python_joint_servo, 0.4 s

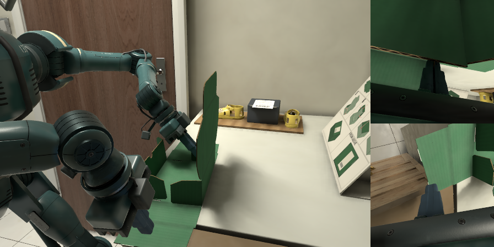R joints 92 51 -100 99 -81 58 -133, 508 -171 66, 17 39 -91, 1 92 39, 0. L joints 81 50 -99 116 -142 67 -100, 525 191 37, 64 0 -76, 0 100 0, 1. Torso joints 345. Base. Camera 671 -523 382, -23 92 -33, 97 23 -3
right.servo_j([1.599, 0.895, -1.737, 1.732, -1.419, 1.015, -2.318])
right.gripper.move(0.000)
left.servo_j([1.421, 0.876, -1.729, 2.022, -2.484, 1.163, -1.752])
left.gripper.move(0.001)
torso.move(0.345)
base.move(0.000, 0.000, 0.000)

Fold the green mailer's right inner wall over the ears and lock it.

right.servo_j([1.457, 0.909, -1.782, 1.665, -1.439, 0.852, -2.435])
left.servo_j([1.419, 0.870, -1.734, 2.012, -2.468, 1.160, -1.764])
left.gripper.move(0.000)
